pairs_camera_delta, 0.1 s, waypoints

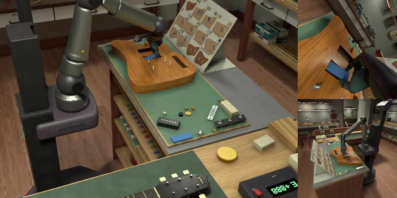R 33 -221 1865, 22 73 65, -36 -56 75, 15, tips 15 26 124, 15 68 126, 6 44 67, -10 41 60, -21 40 55. Base. Camera 1831, 2 -81 -58

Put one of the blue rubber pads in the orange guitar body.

position x=+1 y=+0 z=-1 rotation rx=+0.1 ry=+0.0 rz=-0.1 grip=+10 thumb thumb_x=+0 thumb_y=-8 thumb_z=+0 index index_x=+0 index_y=+7 index_z=-1 middle middle_x=+0 middle_y=+0 middle_z=+2 ring ring_x=+0 ring_y=-1 ring_z=+0 little little_x=+1 little_y=+0 little_z=+1 | base forward=+0 left=+0 turn_left=+0.0
